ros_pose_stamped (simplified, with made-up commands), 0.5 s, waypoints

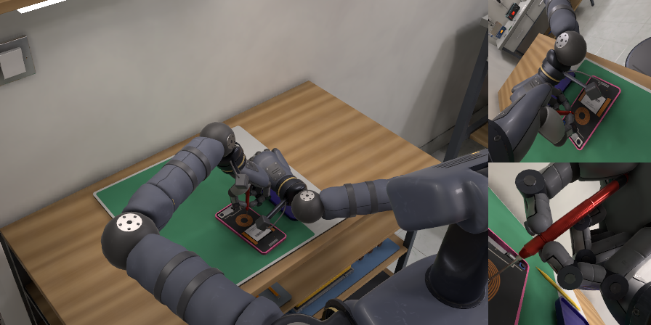R 688 14 835, 77 -5 -64, 62 31 72, 0, tips 35 65 102, 21 42 64, 5 40 64, -10 38 59, -22 38 55. L 561 85 845, 3 18 -98, 0 98 18, 0, tips 17 -36 107, 19 -56 108, 6 -45 63, -11 -43 56, -22 -42 51. Base. Camera -283 470 1796, 69 -31 -66, -39 -92 2
right_pose: {position: {x: 0.6878, y: 0.0139, z: 0.8350}, orientation: {x: 0.540, y: 0.725, z: 0.234, w: 0.356}}
right_gripper: {position: 0.0000}
right_thumb: {thumb_x: 0.0348, thumb_y: 0.0651, thumb_z: 0.1019}
right_index: {index_x: 0.0207, index_y: 0.0417, index_z: 0.0639}
right_middle: {middle_x: 0.0054, middle_y: 0.0400, middle_z: 0.0642}
right_ring: {ring_x: -0.0099, ring_y: 0.0380, ring_z: 0.0590}
right_little: {little_x: -0.0221, little_y: 0.0378, little_z: 0.0548}
left_pose: {position: {x: 0.5614, y: 0.0853, z: 0.8445}, orientation: {x: 0.001, y: 0.996, z: 0.092, w: 0.017}}
left_gripper: {position: 0.0001}
left_thumb: {thumb_x: 0.0175, thumb_y: -0.0358, thumb_z: 0.1065}
left_index: {index_x: 0.0190, index_y: -0.0564, index_z: 0.1076}
left_middle: {middle_x: 0.0061, middle_y: -0.0454, middle_z: 0.0631}
left_ring: {ring_x: -0.0105, ring_y: -0.0429, ring_z: 0.0558}
left_little: {little_x: -0.0218, little_y: -0.0418, little_z: 0.0510}
base: {forward: 0.0000, left: 0.0000, turn_left: 0.000}

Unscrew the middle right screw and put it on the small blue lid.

right_pose: {position: {x: 0.6882, y: 0.0137, z: 0.8349}, orientation: {x: 0.541, y: 0.725, z: 0.234, w: 0.356}}
right_thumb: {thumb_x: 0.0343, thumb_y: 0.0655, thumb_z: 0.1017}
right_index: {index_x: 0.0206, index_y: 0.0417, index_z: 0.0645}
right_middle: {middle_x: 0.0054, middle_y: 0.0397, middle_z: 0.0643}
right_ring: {ring_x: -0.0099, ring_y: 0.0380, ring_z: 0.0589}
right_little: {little_x: -0.0218, little_y: 0.0374, little_z: 0.0550}
left_pose: {position: {x: 0.5611, y: 0.0868, z: 0.8424}, orientation: {x: -0.152, y: 0.984, z: 0.094, w: 0.003}}
left_gripper: {position: 0.0000}
left_thumb: {thumb_x: 0.0180, thumb_y: -0.0438, thumb_z: 0.1024}
left_index: {index_x: 0.0199, index_y: -0.0517, index_z: 0.1056}
left_middle: {middle_x: 0.0062, middle_y: -0.0451, middle_z: 0.0628}
left_ring: {ring_x: -0.0108, ring_y: -0.0432, ring_z: 0.0554}
left_little: {little_x: -0.0213, little_y: -0.0417, little_z: 0.0510}
